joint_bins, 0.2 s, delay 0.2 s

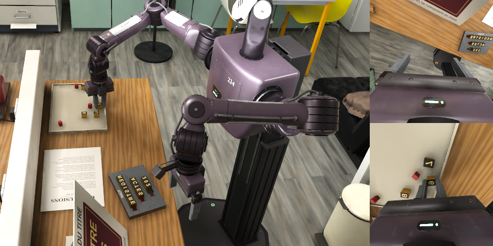R joints 101 78 -118 94 -72 1 15, 423 -463 852, 0 0 -100, -100 -2 0, 21. L joints 156 45 -147 101 -82 40 127, 457 332 1127, 0 0 -100, 0 -100 0, 110. Torso joints 716. Base. Camera 881 973 2029, -41 -65 -64, -89 45 10

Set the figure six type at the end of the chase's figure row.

133 130 133 130 118 129 128 0 128 128 128 128 128 128 128 255 128 128 128 128
